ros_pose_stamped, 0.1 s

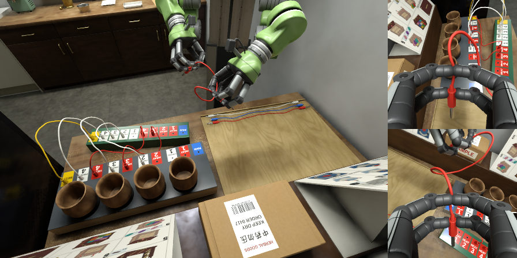R 594 -45 1208, 62 47 -62, 73 -63 26, 0, tips 19 -5 129, 18 5 129, -18 11 128, -18 -11 128. L 734 58 1207, 52 -57 -63, -83 -52 -21, 0, tips 19 5 129, 18 -5 129, -18 -11 129, -18 10 128. Base. Camera 1138 117 1544, -63 -20 -75, -26 97 -4
right_pose: {position: {x: 0.5936, y: -0.0455, z: 1.2080}, orientation: {x: -0.794, y: -0.425, z: -0.430, w: 0.068}}
right_gripper: {position: 0.0000}
right_thumb: {thumb_x: 0.0191, thumb_y: -0.0047, thumb_z: 0.1291}
right_index: {index_x: 0.0184, index_y: 0.0047, index_z: 0.1292}
right_middle: {middle_x: -0.0184, middle_y: 0.0107, middle_z: 0.1279}
right_ring: {ring_x: -0.0184, ring_y: -0.0108, ring_z: 0.1279}
left_pose: {position: {x: 0.7340, y: 0.0577, z: 1.2068}, orientation: {x: 0.770, y: -0.473, z: 0.412, w: 0.117}}
left_gripper: {position: 0.0000}
left_thumb: {thumb_x: 0.0191, thumb_y: 0.0054, thumb_z: 0.1290}
left_index: {index_x: 0.0184, index_y: -0.0048, index_z: 0.1290}
left_middle: {middle_x: -0.0184, middle_y: -0.0112, middle_z: 0.1285}
left_ring: {ring_x: -0.0184, ring_y: 0.0103, ring_z: 0.1277}
base: {forward: 0.0000, left: 0.0000, turn_left: 0.000}

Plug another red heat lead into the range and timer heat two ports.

right_pose: {position: {x: 0.5916, y: -0.0426, z: 1.2086}, orientation: {x: -0.793, y: -0.426, z: -0.430, w: 0.066}}
right_gripper: {position: 0.0005}
right_thumb: {thumb_x: 0.0190, thumb_y: 0.0171, thumb_z: 0.1104}
right_index: {index_x: 0.0184, index_y: -0.0275, index_z: 0.0977}
right_middle: {middle_x: -0.0184, middle_y: -0.0218, middle_z: 0.1003}
right_ring: {ring_x: -0.0184, ring_y: 0.0211, ring_z: 0.1004}
left_pose: {position: {x: 0.7324, y: 0.0606, z: 1.2078}, orientation: {x: 0.769, y: -0.473, z: 0.413, w: 0.118}}
left_thumb: {thumb_x: 0.0188, thumb_y: -0.0170, thumb_z: 0.1097}
left_index: {index_x: 0.0184, index_y: 0.0277, index_z: 0.0967}
left_middle: {middle_x: -0.0184, middle_y: 0.0216, middle_z: 0.0997}
left_ring: {ring_x: -0.0184, ring_y: -0.0219, ring_z: 0.0999}
base: {forward: 0.0065, left: 0.0005, turn_left: -0.060}
